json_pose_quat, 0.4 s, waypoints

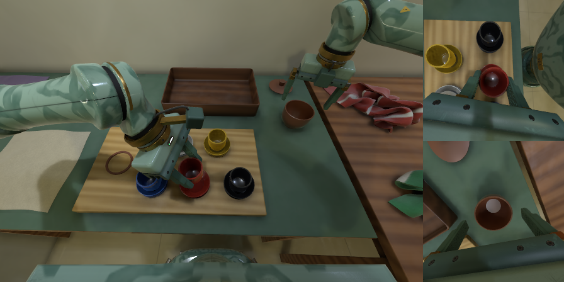R 565 -281 102, -1 0 -100, -34 -94 0, 110. L 337 43 107, -11 -43 -90, -96 26 0, 51. Base. Head 0 56. Camera 192 0 437, 56 0 -83, 0 -100 0
{"right": {"position": [0.565, -0.281, 0.102], "rotation": [0.001, -0.985, 0.173, 0.004], "gripper": 0.110}, "left": {"position": [0.337, 0.043, 0.107], "rotation": [0.179, 0.591, -0.775, 0.139], "gripper": 0.051}, "base": [0.000, 0.000, 0.000], "head": [0.000, 0.978]}

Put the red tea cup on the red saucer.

{"left": {"position": [0.337, 0.043, 0.095], "rotation": [0.176, 0.590, -0.775, 0.141], "gripper": 0.047}}
